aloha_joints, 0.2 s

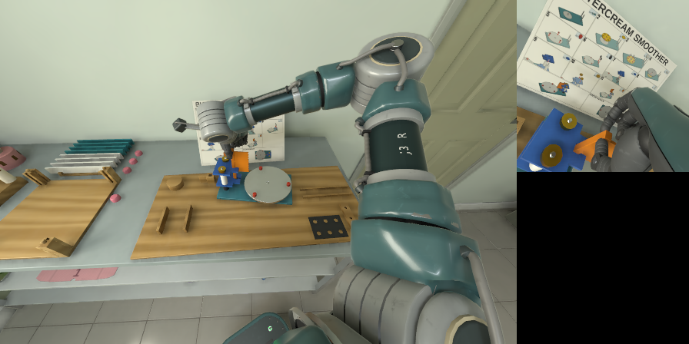R joints 120 41 -123 112 65 -82 107, 568 -184 183, 6 -7 -100, 80 -59 8, 1, tips 17 34 106, 19 56 108, 6 45 63, -10 43 56, -22 42 51. Torso joints 721. Base. Head -29 46. Camera 124 -42 564, 61 -33 -72, -48 -88 0
[2.096, 0.721, -2.144, 1.948, 1.139, -1.431, 1.868, 0.01, 0.017, 0.034, 0.106, 0.019, 0.056, 0.108, 0.006, 0.045, 0.063, -0.010, 0.043, 0.056, -0.022, 0.042, 0.051, 0.721, 0.000, 0.000, 0.000, -0.501, 0.801]

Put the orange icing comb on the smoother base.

[2.087, 0.716, -2.145, 1.943, 1.136, -1.433, 1.879, 0.00, 0.018, 0.042, 0.102, 0.021, 0.047, 0.102, 0.006, 0.045, 0.063, -0.010, 0.044, 0.055, -0.021, 0.041, 0.052, 0.721, 0.000, 0.000, 0.000, -0.499, 0.801]
